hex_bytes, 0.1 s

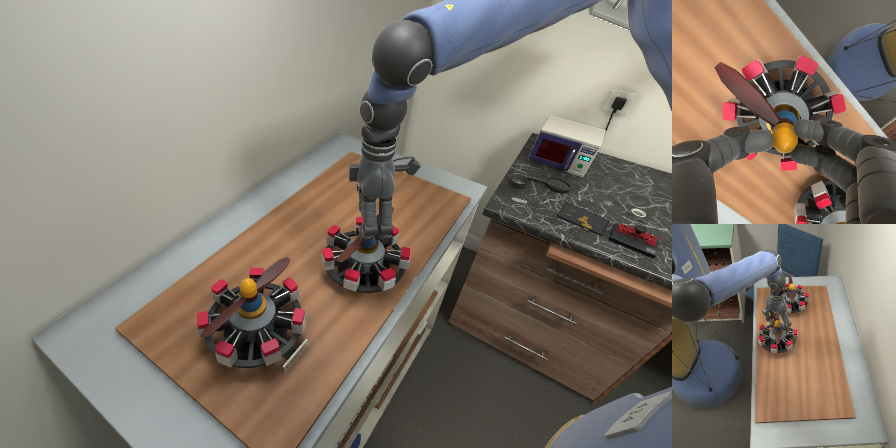R 89 527 588, 0 100 0, 13 0 -99, 19, tips 0 -23 158, 15 19 160, -15 18 160. Base. Camera 672, 3 66 75, 100 -4 0

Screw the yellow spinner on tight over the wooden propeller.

8008008007F37FFA3FF91800800800800800800800800800800800800
